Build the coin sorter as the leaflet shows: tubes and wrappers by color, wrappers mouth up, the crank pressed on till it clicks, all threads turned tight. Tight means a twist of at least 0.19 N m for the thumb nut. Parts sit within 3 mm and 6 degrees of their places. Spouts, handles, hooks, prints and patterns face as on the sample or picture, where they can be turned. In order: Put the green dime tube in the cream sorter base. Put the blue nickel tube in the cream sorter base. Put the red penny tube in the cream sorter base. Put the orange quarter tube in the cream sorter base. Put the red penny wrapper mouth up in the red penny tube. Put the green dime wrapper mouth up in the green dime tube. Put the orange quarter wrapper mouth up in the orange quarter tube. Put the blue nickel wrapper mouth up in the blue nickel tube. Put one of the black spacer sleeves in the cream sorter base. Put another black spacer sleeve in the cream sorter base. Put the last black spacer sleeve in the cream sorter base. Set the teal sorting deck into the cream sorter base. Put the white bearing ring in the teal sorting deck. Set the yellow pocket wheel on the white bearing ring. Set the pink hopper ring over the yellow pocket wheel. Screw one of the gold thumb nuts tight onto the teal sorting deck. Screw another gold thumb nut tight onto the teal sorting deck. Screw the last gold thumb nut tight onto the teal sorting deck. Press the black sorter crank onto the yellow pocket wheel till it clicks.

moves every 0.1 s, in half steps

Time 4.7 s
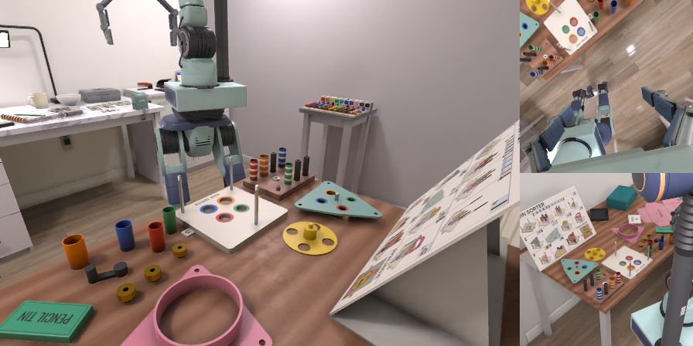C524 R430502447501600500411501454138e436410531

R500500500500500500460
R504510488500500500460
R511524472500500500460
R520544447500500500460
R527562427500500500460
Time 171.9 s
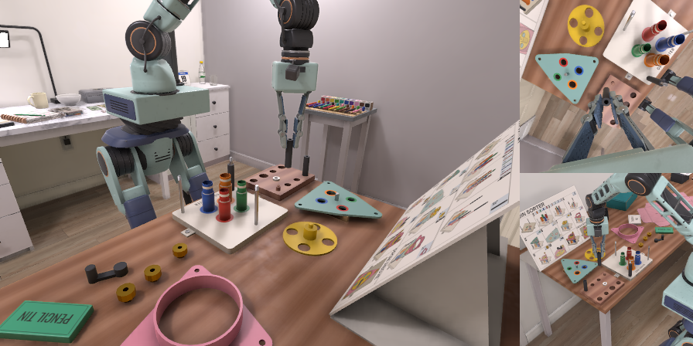C524 R522553420500600501401501489017e481433479

R446462402e486494449
R446464400e486498447
R446464400e486502447
R448468404e488506445
R452486414e494512448
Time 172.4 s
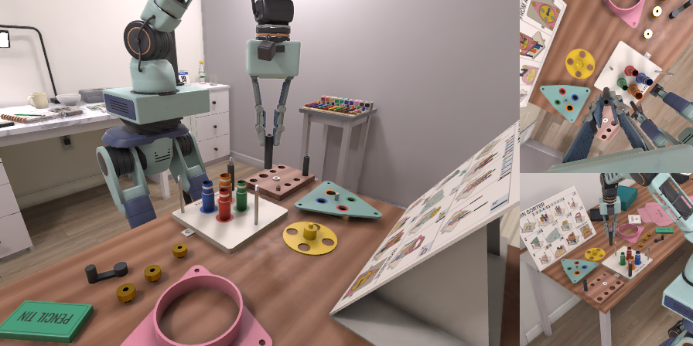C524 R508543393500600501401500489017e477433464

R461506430e502518452
R478522459
R493524486
R498516498
R500506500
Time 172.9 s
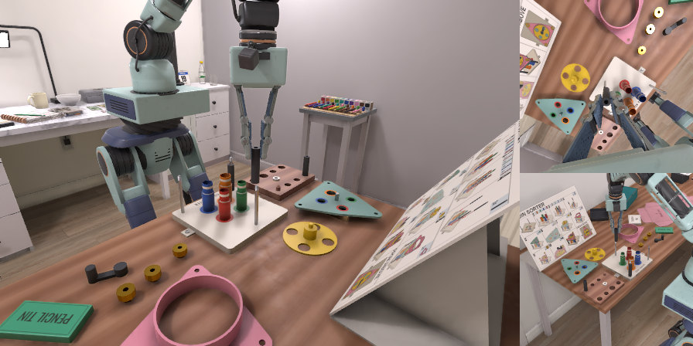C524 R503547383500600500401500489017e478437457

hold
hold
hold
R504500500
R506504498
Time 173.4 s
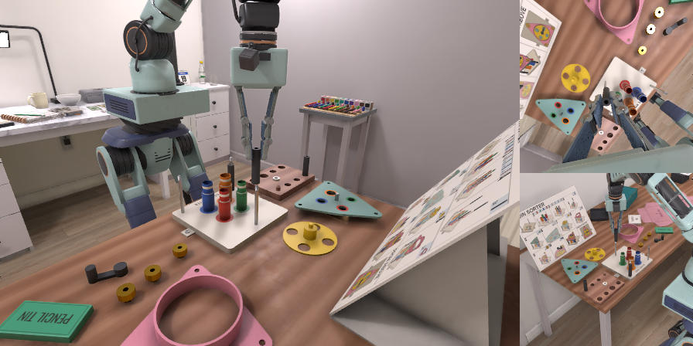C524 R503547383500600500401500489017e478437457

R504506498
R502506498
R500506498
R500508500
R500508500
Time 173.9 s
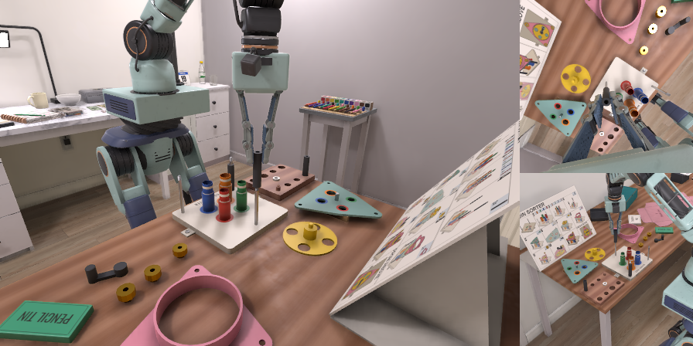C524 R504549383500600500401500489017e479438456

R500508500
R500510500
R500510500
R500506500
hold
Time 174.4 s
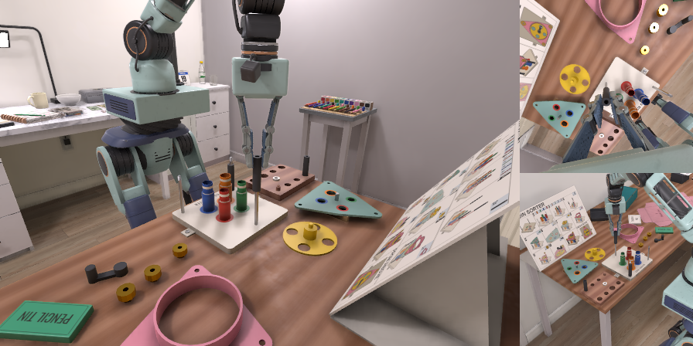C524 R503551383500600500401500490017e480439455

hold
R500518500
R500538500
R500554500
R500562500
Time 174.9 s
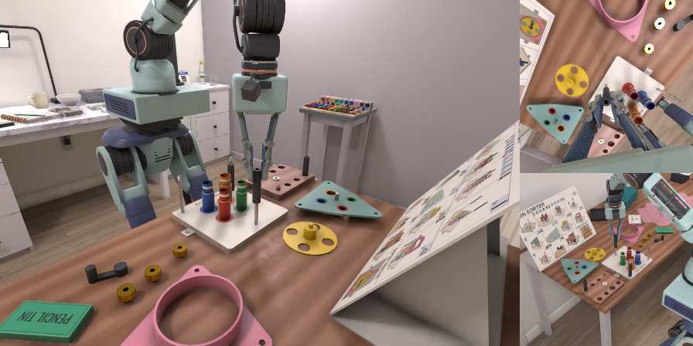C524 R504559383500600501401500489017e482442453

R500564502
R498560502
R498544502
R500530502
R500514502
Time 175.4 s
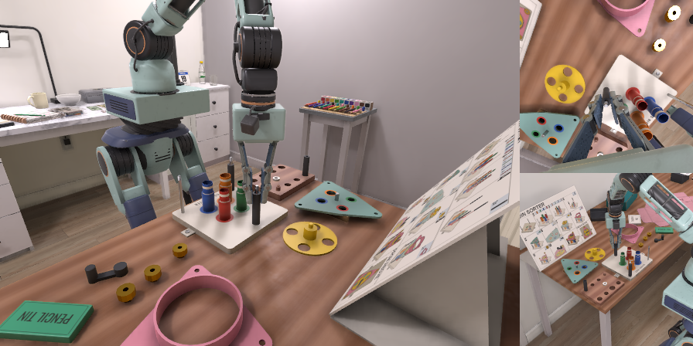C524 R504572383500600500401500489017e485448449

hold
hold
R500500502502500500510
hold
hold
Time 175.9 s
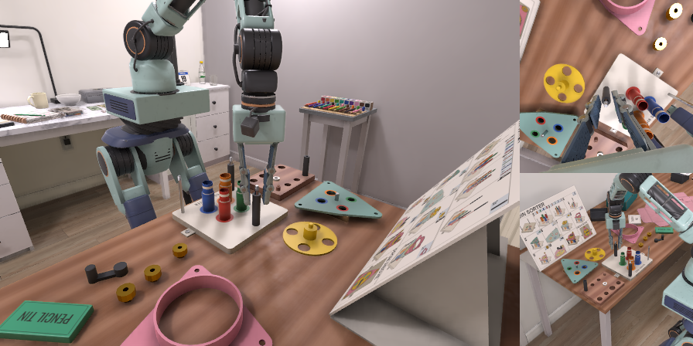C524 R504572383500600501401500489027e485448449

hold
R500496498e504502506
R500478498
R502456502498500500507
R509428514
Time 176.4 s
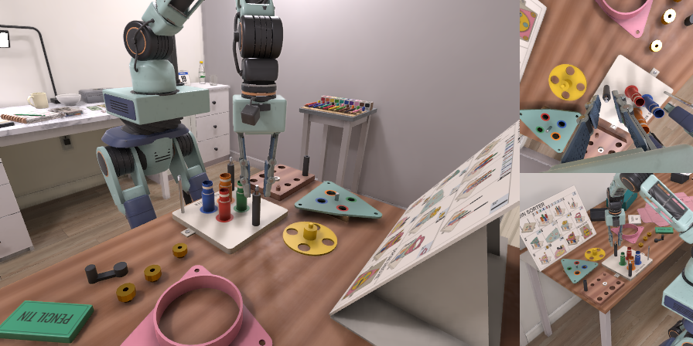C524 R504566383500600500401500490033e484446451

R521418533
R539440564
R550474588
R558496600e511484571
R560504603502502500500e513492569
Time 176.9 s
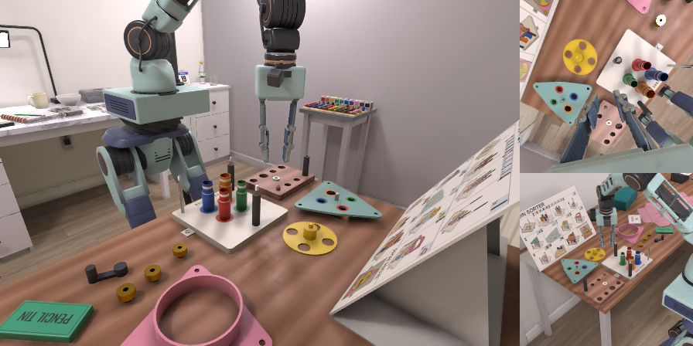C524 R514555401500600500401500490034e482437467

R560508603
R560506603
R560506605
R560508603500500500500
R560510603
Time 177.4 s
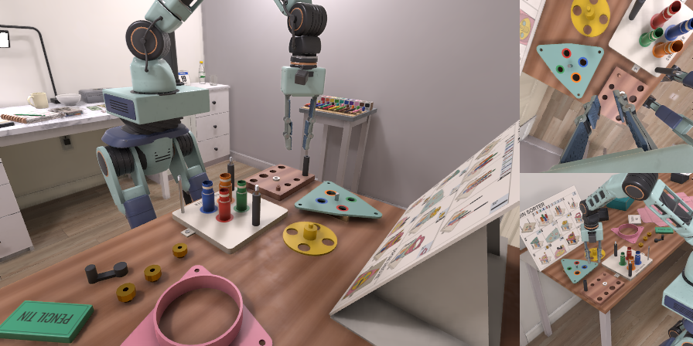C524 R531557432500600500400500491034e484436484

R558512598
R547524582e516520545
R535538564e521526535
R521540535
R507530512
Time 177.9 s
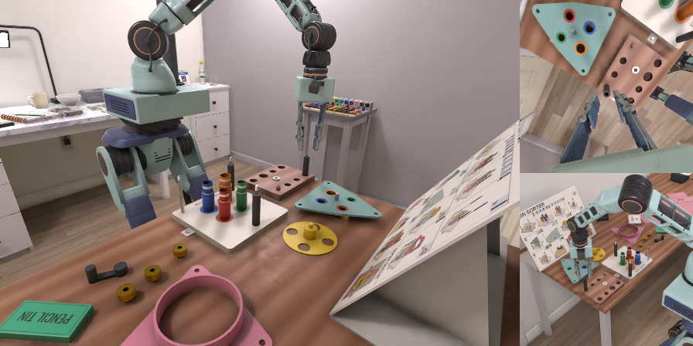C524 R540565449500600500400500490034e488441494

R500514500502502498500
hold
hold
R500500500
R500504500
R498522500
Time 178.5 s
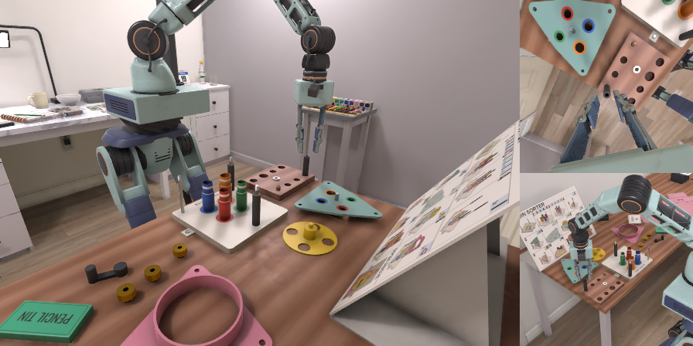C524 R540566449501600501400501491034e489442494

R498538500
R498540500
R500530500
R500518500
R500506498
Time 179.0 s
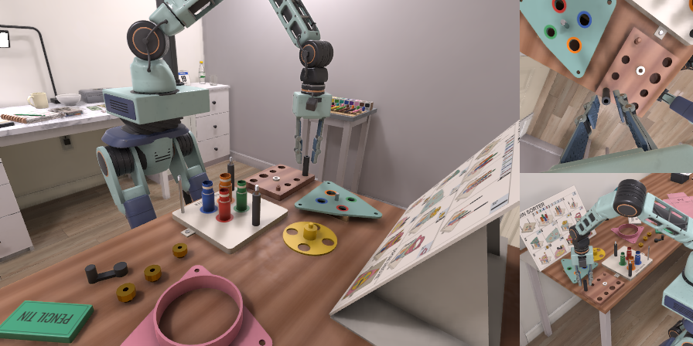C524 R540575449500600501400500491034e492446492

hold
R500498500500500500480
hold
hold
hold
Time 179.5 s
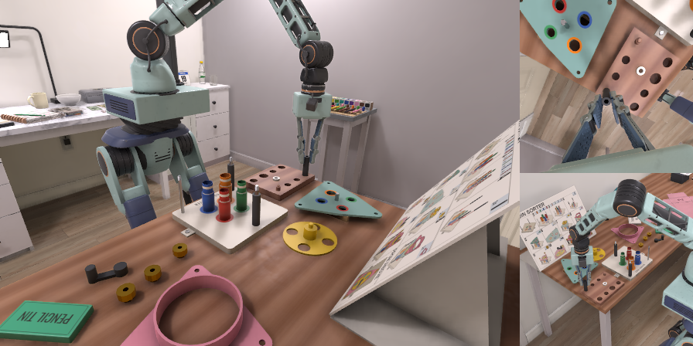C524 R540574449500600501400501491019e492446492

hold
hold
R500500500500500500496
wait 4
R500476500
R494450496
R473430483
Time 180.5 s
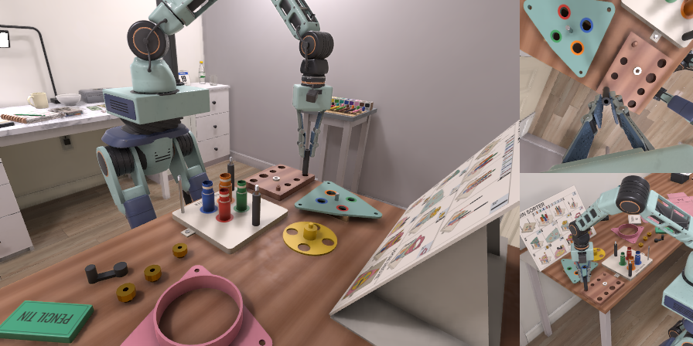C524 R539567448501600501400501491017e489443493

R447424466
R424436447e451448482
R409456436
R401470434
R399472432
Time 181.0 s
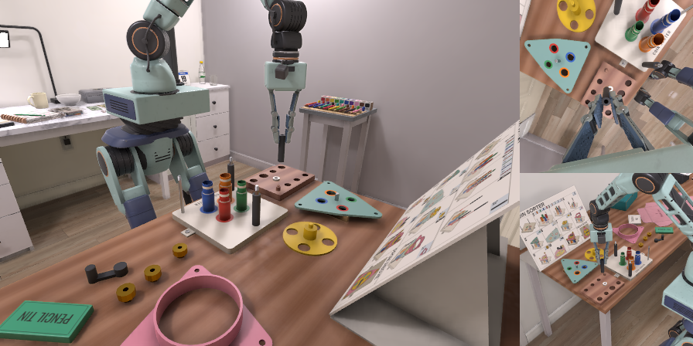C524 R516554433501600501400501491017e476429486

R399472432
R399472432
R399472432e463478470
R401472434
R401474434
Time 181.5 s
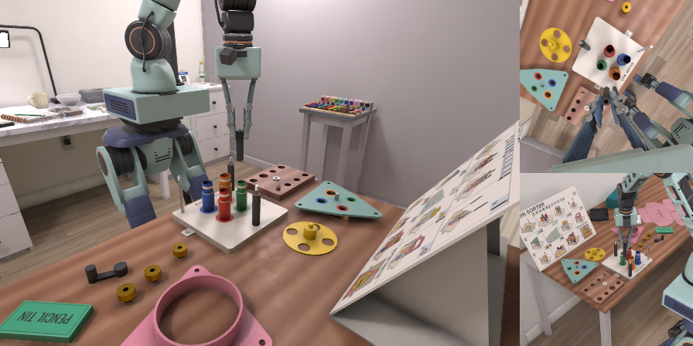C524 R490546414501600501400502491017e464421476

R399474432
R399474430
R403478434
R412494440500500504500
R428512451
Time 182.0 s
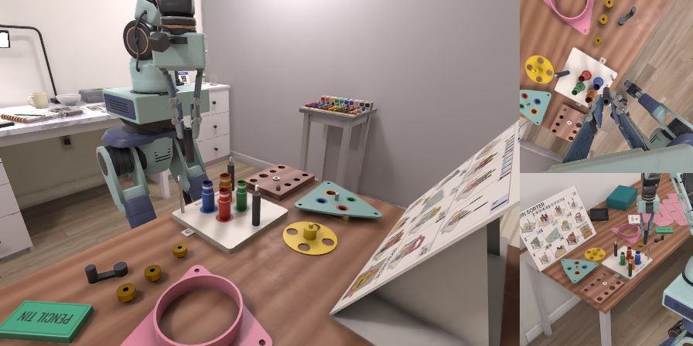C524 R464542397501600502400501491017e456419466

R459526472e515514473
R484528489e517514483
R498518500e510506494
Re502500500
hold
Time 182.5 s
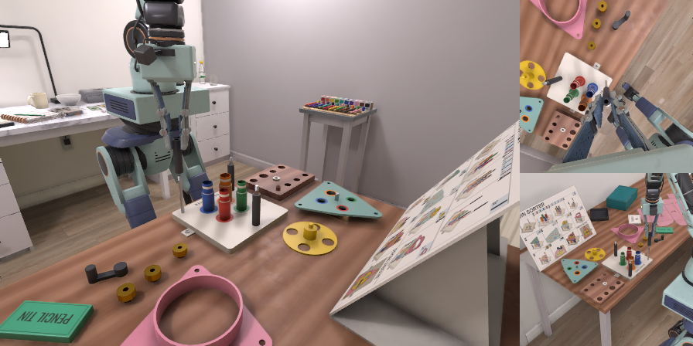C524 R461547394500600501400500491017e459422461

hold
R500502500
R498504500
R498506498
R500506498498500498500
R500506498
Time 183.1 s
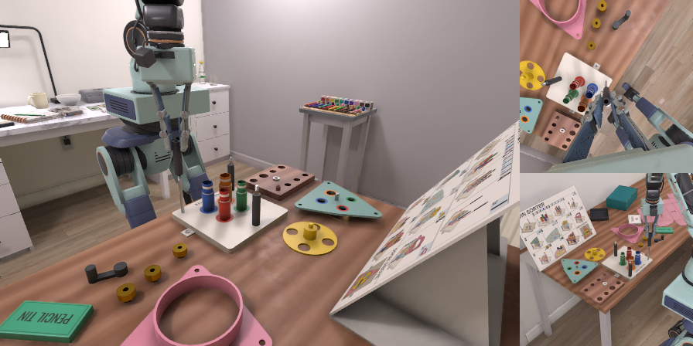C524 R461548394500600501400500491017e459422460

R500506498
R500508498
R500508500
R500508502
R500510500
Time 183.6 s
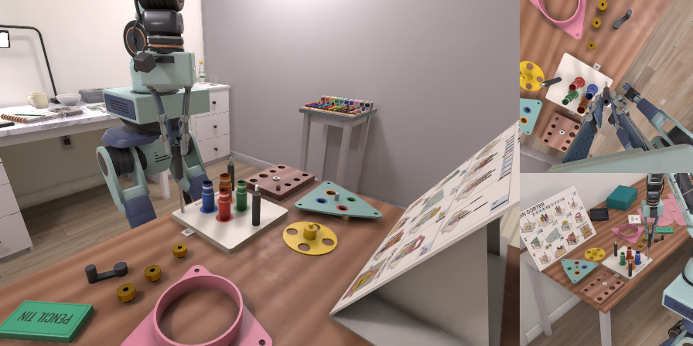C524 R460550394501600500400501491017e459422459

R500508500
R500504500
hold
hold
R500518500
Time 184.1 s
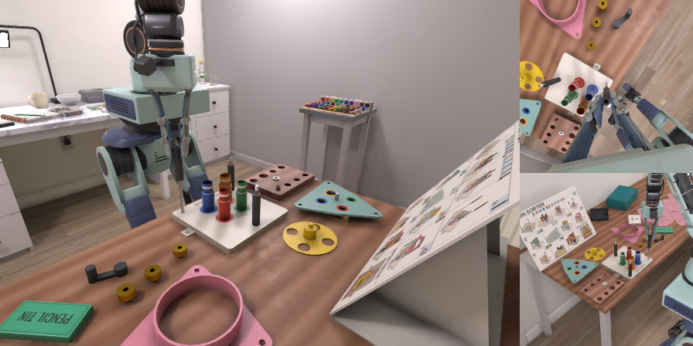C524 R461551394501600500400501491017e460423459

R500538500
R498556500
R498562502
R498564502
R500558502e521530465
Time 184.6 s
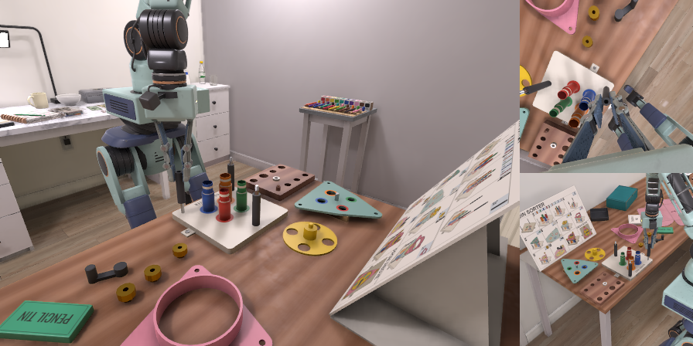C524 R460567394501600499400501491017e465429451

R500544502
R500530502
R498516502
hold
hold
hold
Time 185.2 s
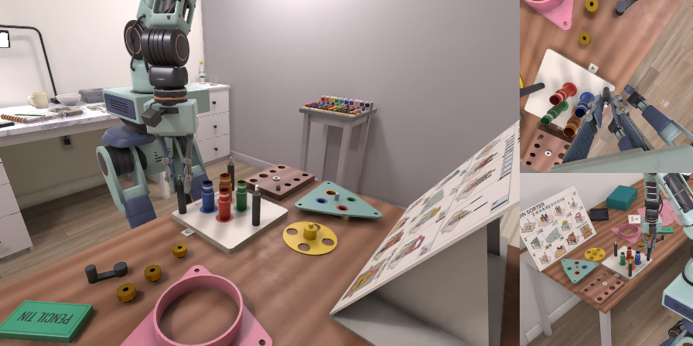C524 R460572393501600500400501491017e467433446

R500498502502500500510
hold
hold
hold
R500486498
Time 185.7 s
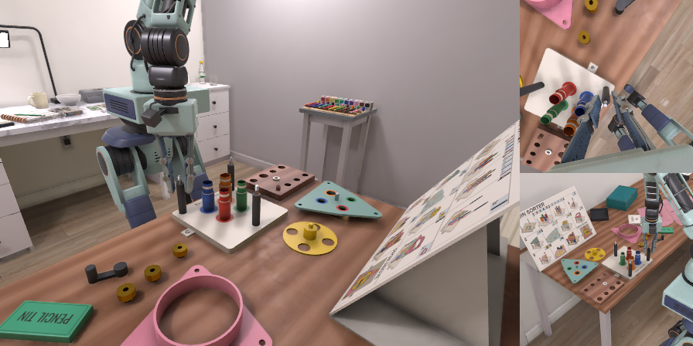C524 R460572394501600501400501491027e467433446

R500464498498500500500
R512438498498502500505
R530414503500504500500
R560424508500506500500
R594466514500512500500
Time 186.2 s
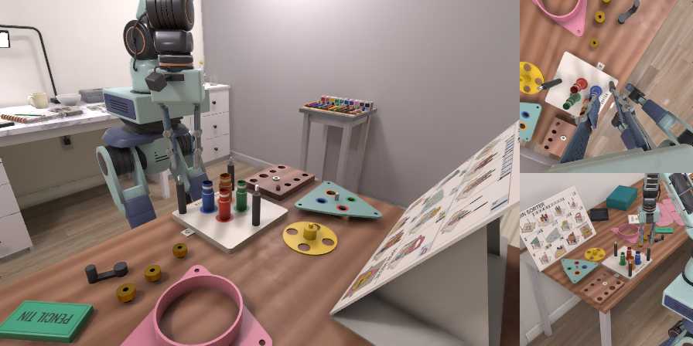C524 R467556395501600500400501494032e464426458

R619502517500516502500
R629518519502516502500e569540531
R627520519500516500500
R625522519500516498500
R627522519500516498500
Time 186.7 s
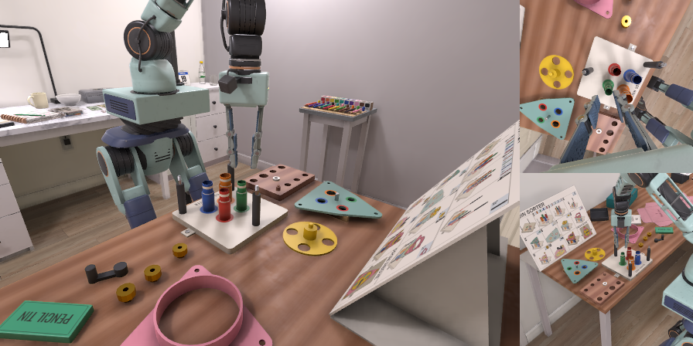C524 R499559400500600500400500509032e480435466

R625522519500516498500
R625522519500516498500
R623522519500516498500
R623522517500516498500e550564512
R625524517500516498500e548572508
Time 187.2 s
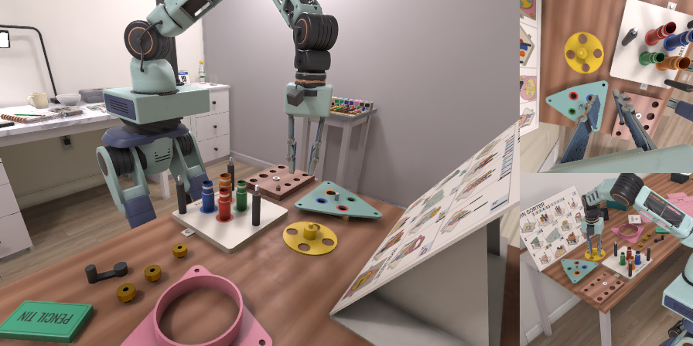C524 R533564406499600500403499524032e495451470

R613532517500516498500e540572500
R594544514500514498500e534572493
R564546509500508496500
R530540501
R506524496
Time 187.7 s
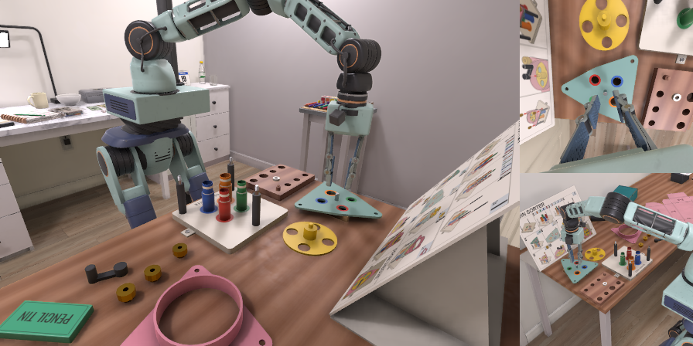C524 R554575409499600501406499533032e503468469

R500510498
hold
hold
hold
R500516500
